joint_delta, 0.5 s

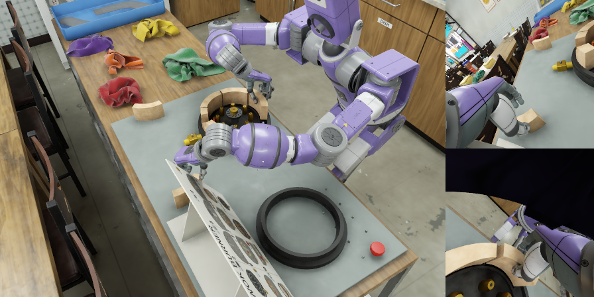R joints 118 48 -70 121 132 -99 -100, 333 -111 105, 2 24 -97, -100 6 0, 19, tips 15 30 124, 23 64 125, 6 64 125, -10 43 56. L joints 124 22 -70 54 93 -70 -27, 700 72 108, 0 0 -100, -56 83 0, 40, tips 15 -19 125, 24 -74 125, 7 -75 125, -10 -40 66. Torso joints 260. Base. Camera 946 756 967, -31 -61 -73, -87 50 -4

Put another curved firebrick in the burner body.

R488501496500486503493485t503525491i498486495m500489496r500500500 L500500500501500500500500t500501500i500499501m500500500r500500500 B500500500
